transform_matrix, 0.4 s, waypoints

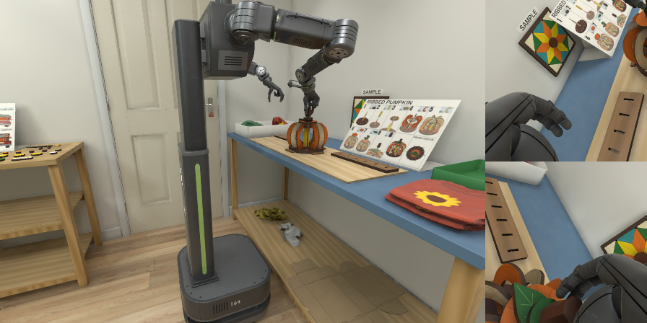R 484 -1 1005, -6 -5 -100, 87 50 -8, 36, tips 13 14 105, 21 62 105, 6 62 105, -9 35 49, -18 34 44. L 483 349 1061, 0 0 -100, -83 56 0, 58, tips 13 -4 105, 20 -74 105, 5 -75 105, -9 -34 55, -18 -33 50. Base. Camera -242 -980 1088, 34 90 -28, 94 -35 -1
right matrix: -0.498 0.865 -0.060 0.484 0.867 0.495 -0.053 -0.001 -0.016 -0.078 -0.997 1.005; gripper: 0.036; thumb: 0.013 0.014 0.105; index: 0.021 0.062 0.105; middle: 0.006 0.062 0.105; ring: -0.009 0.035 0.049; little: -0.018 0.034 0.044
left matrix: -0.555 -0.832 0.000 0.483 -0.832 0.555 -0.003 0.349 0.003 -0.002 -1.000 1.061; gripper: 0.058; thumb: 0.013 -0.004 0.105; index: 0.020 -0.074 0.105; middle: 0.005 -0.075 0.105; ring: -0.009 -0.034 0.055; little: -0.018 -0.033 0.050
base: 0.000 0.000 0.000

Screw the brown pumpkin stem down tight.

right matrix: -0.983 0.182 -0.030 0.484 0.184 0.969 -0.164 -0.002 -0.001 -0.167 -0.986 1.007; gripper: 0.037; thumb: 0.013 0.015 0.105; index: 0.020 0.064 0.105; middle: 0.006 0.064 0.105; ring: -0.009 0.034 0.054; little: -0.018 0.033 0.048
left matrix: -0.555 -0.832 -0.001 0.483 -0.832 0.555 -0.002 0.349 0.002 0.000 -1.000 1.060; thumb: 0.013 -0.003 0.105; little: -0.018 -0.032 0.049
